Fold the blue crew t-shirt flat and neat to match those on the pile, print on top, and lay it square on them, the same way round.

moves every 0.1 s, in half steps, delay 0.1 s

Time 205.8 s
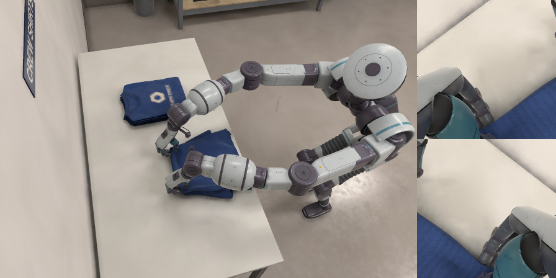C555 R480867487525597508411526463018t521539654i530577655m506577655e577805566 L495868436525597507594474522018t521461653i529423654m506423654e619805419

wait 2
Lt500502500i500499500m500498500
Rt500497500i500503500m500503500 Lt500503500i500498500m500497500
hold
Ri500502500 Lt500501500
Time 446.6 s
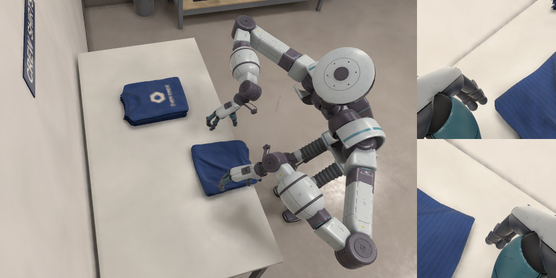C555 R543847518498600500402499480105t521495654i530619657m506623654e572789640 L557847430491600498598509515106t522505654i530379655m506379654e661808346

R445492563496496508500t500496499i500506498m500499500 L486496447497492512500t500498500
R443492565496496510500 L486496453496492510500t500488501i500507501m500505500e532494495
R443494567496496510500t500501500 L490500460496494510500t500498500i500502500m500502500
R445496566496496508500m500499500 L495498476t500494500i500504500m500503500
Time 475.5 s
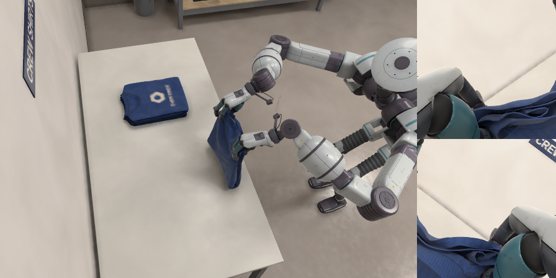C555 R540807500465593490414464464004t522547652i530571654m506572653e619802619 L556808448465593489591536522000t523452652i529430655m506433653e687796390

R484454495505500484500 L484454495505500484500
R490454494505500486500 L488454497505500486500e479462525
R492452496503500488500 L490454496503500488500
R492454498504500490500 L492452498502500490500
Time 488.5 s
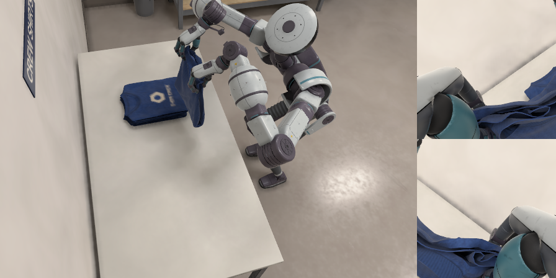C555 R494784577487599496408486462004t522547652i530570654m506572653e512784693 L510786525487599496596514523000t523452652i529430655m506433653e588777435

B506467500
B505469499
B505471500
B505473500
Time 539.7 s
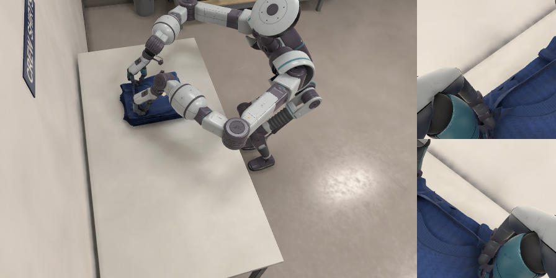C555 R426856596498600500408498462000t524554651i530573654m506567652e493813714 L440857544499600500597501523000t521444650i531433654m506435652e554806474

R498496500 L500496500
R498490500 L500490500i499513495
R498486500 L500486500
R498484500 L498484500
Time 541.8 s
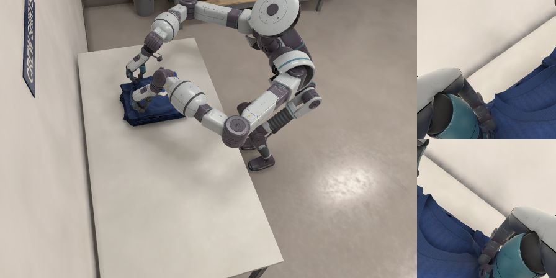C555 R425850596498600500408498462000t523554651i530573654m506566652e492811714 L439851544499600500597501523000t521448653i530434655m506436654e554803475

Lt501497499i500503499
Lt501497499
hold
Lt501499499i500501499m500499500
L498502500t500501500i500499500m500498500
L496502498t500506500i500495500m500494500
L496502498t500504500i500497500m500496500
L496502500t501506500i500495500m500495500
L496504500t501503500i499498500
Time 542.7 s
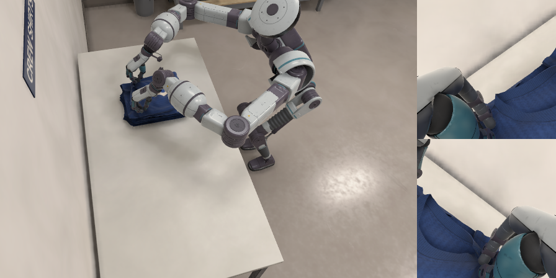C555 R425850596498600500408498462000t523554651i530573654m506566652e492811714 L438851543499600500597501523001t521453653i530431654m506432654e554803475

Lt501505500i499495500m500495500
L496502498t500502501i500498500m500497501
L496502498t500505500i500495500m500495500
L496504498t500502500i500498500m500497500
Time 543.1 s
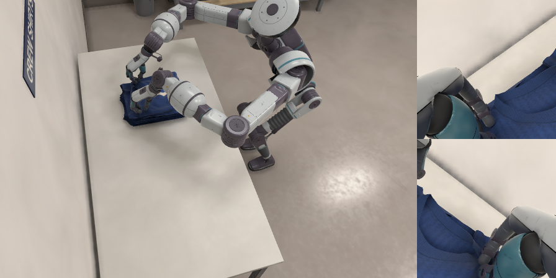C555 R425850596498600500408498462000t523554651i530573654m506566652e492811714 L438852543499600500597501523010t521457653i530427654m506427654e553804475

L496504500t500505500i500495500m500495500
L496502500t500502500i500498500m500498500
L496502500t500505500i500496500m500496500
L498502498t500507500i500493500m500494500
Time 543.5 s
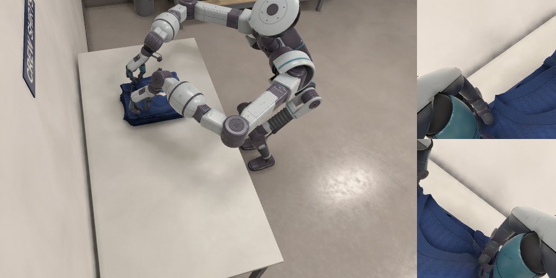C555 R425850596498600500408498462000t523554651i530573654m506566652e492811714 L437853543499600500597501523019t521462653i530422654m506422654e553804476

L500506498t500510500i500491500m500491500
L500508500i500493500m500493500
L500512500
L500512500
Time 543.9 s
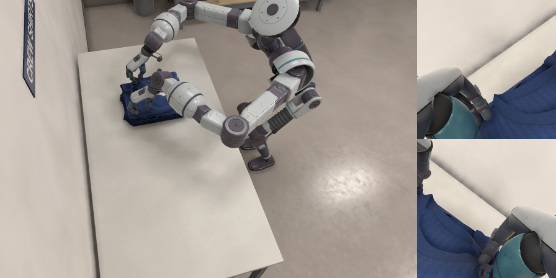C555 R425850596498600500408498462000t523554651i530573654m506566652e492811714 L437854543499600500597501523037t521471653i530413654m506413654e553805476

L500514500
L500514500
L500512500
L500510500
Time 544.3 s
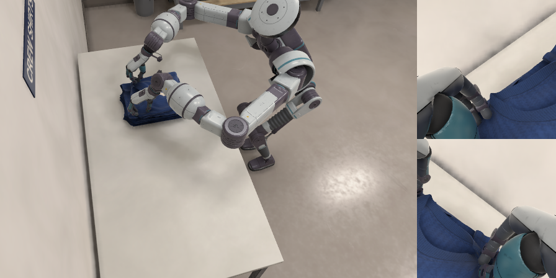C555 R425850596498600500408498462000t523554651i530573654m506566652e492811714 L437856543499600500597501523039t521472653i530412654m506412654e553806476

hold
hold
Lt501501501
hold
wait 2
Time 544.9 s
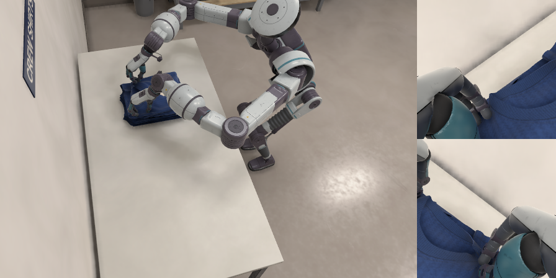C555 R425850596498600500408498462000t523554651i530573654m506566652e492811714 L437857543499600500597501523040t522472654i530412654m506412654e553807476

Lt500499500
L502504500t500498500
L504504502t500492498i500504499m500502499
L504504502t501483496i500510498m500505499
L504504500t502476493i500515496m500508498
L504502500t502480494i500513497m500507498
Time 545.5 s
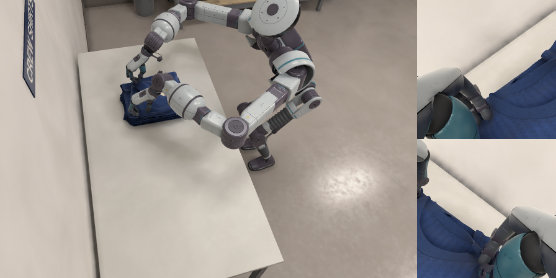C555 R425850596498600500408498462000t523554651i530573654m506566652e492811714 L437857543499600500597501523028t521464652i530417653m506414653e553807476

L504502502t501487496i500509498m500506499
L504500502t501493498i500506499m500505499
L504500502t501493499i500506499m500504500
L504500502t501493498i499507498m500504500
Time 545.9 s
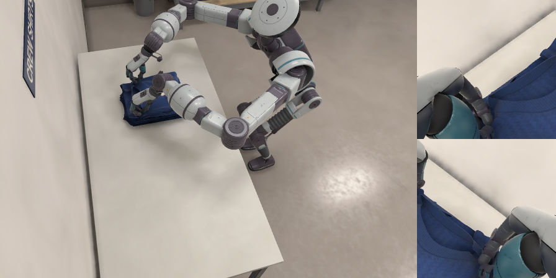C555 R425850596498600500408498462000t523554651i530573654m506566652e492811714 L438858544499600500597501523002t523447647i530427651m506423652e554807475

L504502502t500491498i499509498m500504500
L506502500i500510497m500504499
L506500500t501490497i500511497
L504500500t501489496i500512496m501503500
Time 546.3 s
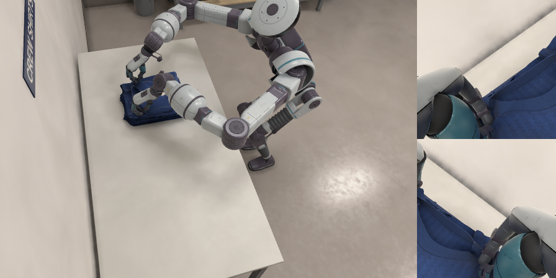C555 R425850596498600500408498462000t523554651i530573654m506566652e492811714 L439858544499600500597501523000t523446649i529427653m506428651e554807475

L504500502e502492498
L504502502t501489496i500513496m500503500
L504500502t501488496
L504502502i499514496m500502500
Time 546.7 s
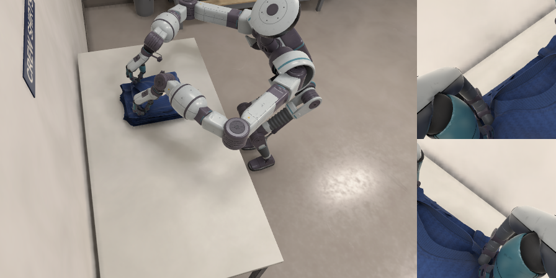C555 R425850596498600500408498462000t523554651i530572654m506566652e492811714 L440858544499600500597501523000t523445649i530427653m506431651e554806474

L506500502t501487495i499515495m500502500
L506502502m500503500
L504500502t502486494i499516494
hold
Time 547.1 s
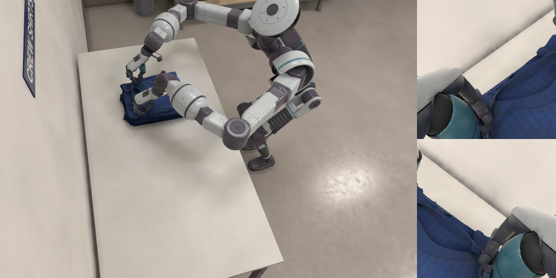C555 R425850596498600500408498462000t523554651i530572654m506566652e492811714 L441858544499600500597501523000t522445650i530427654m506432652e555806474

Lm500502499
Lt502485494
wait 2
Li500517494m500503499
L502500500
L500496500
L500492500
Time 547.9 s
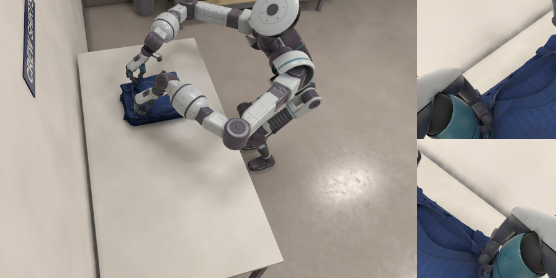C555 R425850596498600500408498462000t523554651i530572654m506566652e492811714 L441857544499600500597501523000t522445650i529427654m506433652e555806474

L500488500t502484494
L500486500
L498486500i500517494
L498486500m501504498
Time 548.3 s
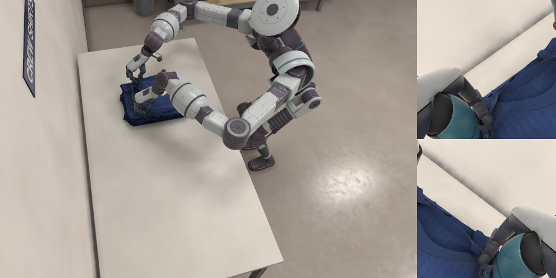C555 R425850596498600500408498462000t523554651i530572654m506566652e492811714 L441855544499600500597501523000t522445650i529427655m506433652e555805474

L498486500i500518493
L498486500t502484493
L500490500
L500492500
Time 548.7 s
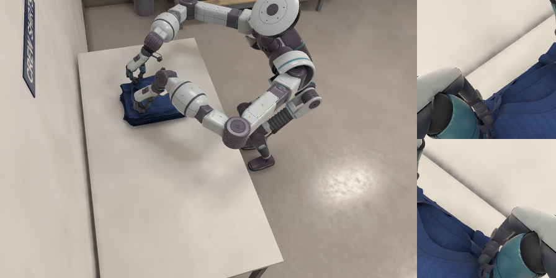C555 R425850596498600500408498462000t523554651i530572654m506566652e492811714 L441852544499600500597501523000t522445650i529427655m506433652e555804474

hold
hold
hold
hold
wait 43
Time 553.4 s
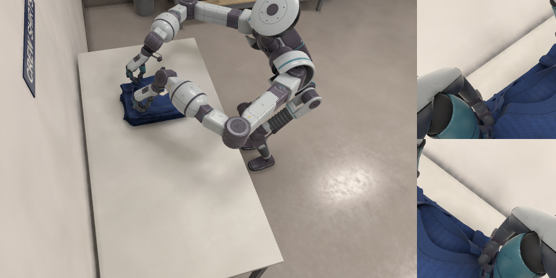C555 R425850596498600500408498462000t522554651i530572654m506566652e492811714 L441851544499600500597501523000t522445650i529427655m506433652e555804474

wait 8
R496500498 L498500498
R494500498 L494500498
R492500498 L492500496
R490500496 L490502496
R490500496 L490502496
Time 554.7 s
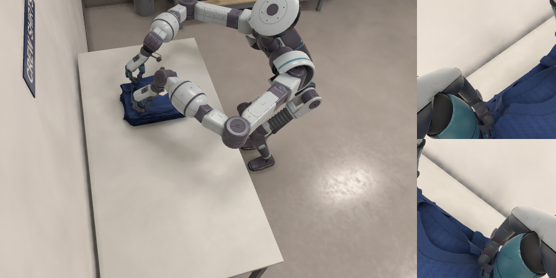C555 R424850595498600500407498462000t522554651i530572654m506566652e492811713 L440851544499600500597501523000t522445650i529427655m506433652e554804475

R490502496 L490502496
R488502497 L490500496
R488502497 L490500498
R488502497 L490502498e498494502
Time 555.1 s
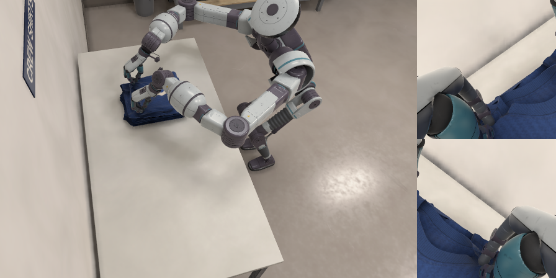C555 R422850595498600500408498462000t522554651i530572654m506566652e491812711 L438852543499600500597501523000t522445650i529427655m506433652e553804475

R490504496 L490502496498500502500
R490504498 L490502496
R492504498 L492504498
R492506498 L492506498
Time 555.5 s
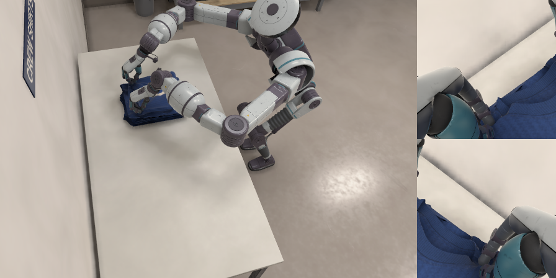C555 R420851594498600500408498462000t522554650i530572654m506566652e491812710 L436852543498600499597502523000t522445650i529427655m506433652e552804476

R494508496 L492506498
R494510496 L494508496
R494510498 L496508498
R494508500 L496508498
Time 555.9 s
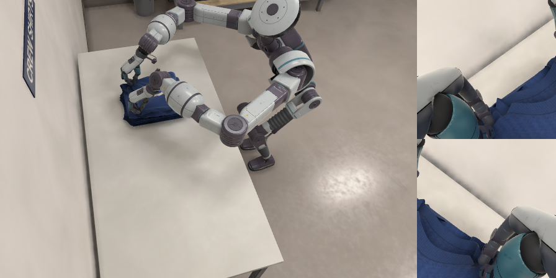C555 R418852594498600500408498462000t521554650i530572654m506566652e491813709 L434853542498600499597502523000t522445650i529427655m506433652e552804477

R496506500 L496506498
R498504498 L498504498
hold
hold
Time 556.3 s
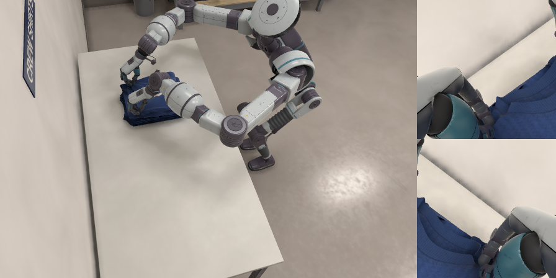C555 R417854593498600500408498462000t521554650i530572654m506566652e491813709 L434855542498600499597502523000t522445650i529427655m506433652e551805477

hold
hold
hold
L498498500
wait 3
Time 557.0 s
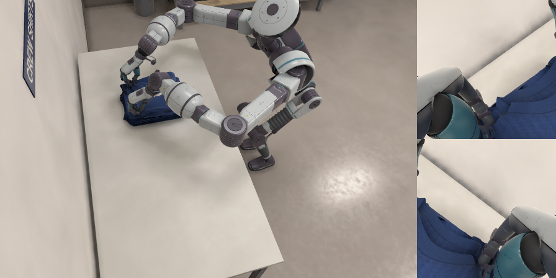C555 R417854593498600500408498462000t521554650i530572654m506566652e490813709 L433854542498600499597502523000t522445650i529427655m506433652e551805477

R500504500500500498500 L500504500502500498500
R498506500502500496500 L500506500502500494500
R498508500502500494500 L498508500502500494500
R498508500502500494500 L498508500502500494500
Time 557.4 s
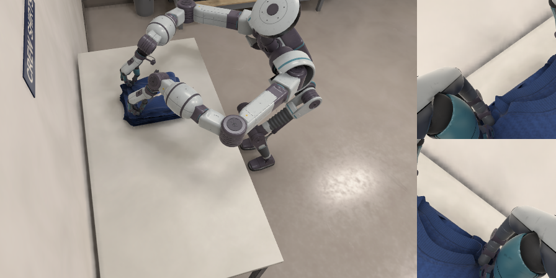C555 R417854593500600500408500462000t521554650i530572654m506566652e490813708 L434855542501600500597499523000t522445650i529427655m506433652e551805477

R498508500502500494500 L498508498502500494500
R498508500502500494500 L498506500502500494500
R498506498502500494500t502509497i500488496m501500500 L498504500502500494500t501490496i500514495m500501499
R498504498502500494500t501498501i500495499m500504502 L496502500502500494500t500502500i500506498m500497501
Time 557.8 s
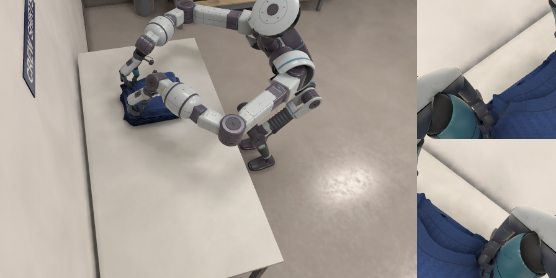C555 R417856593505600501408505462000t521554651i530572654m506566652e490814707 L434857542505600501597495523000t522445650i529427655m506433652e550806478

R496500498502500494500t500489502i500502500m500508502 L494500498502500494500t499512503i500499500m500492502
R494500498502500494500t500490502i499501500m500506502 L494500498502500494500i500499500m500494502
R494500498502500496500t500487502i500505501m500509502 L494500498502500496500t500514502i500494500m500494501
R494500498502500496500m500505501 L496500498502500496500t500507501i500498500m500499500
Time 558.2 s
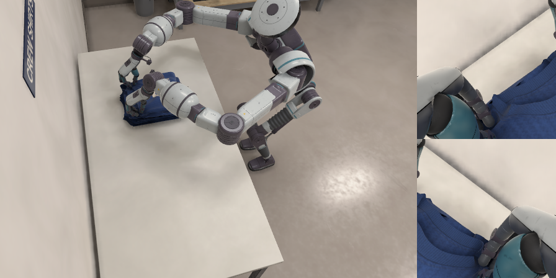C555 R417856593509600502408509462007t522545653i530572654m506572654e489813704 L433857542509600502597490523008t521456653i530427654m506427654e548805480

R494500498502500494500t499490501i500507500m500506500 L496500498502500494500t500508500i500496500m500496500
R494498498502500494500t499495501i500504500m500501500e495488488 L494498498502500494500i500498500m500498500
R494498498502500496500t500494500i500506500m500503500 L494498498502500494500t500507500i500495500m500495500
R494498498502500496500t500500499m500501500 L494498498502500496500t500501500i500497500m500497500
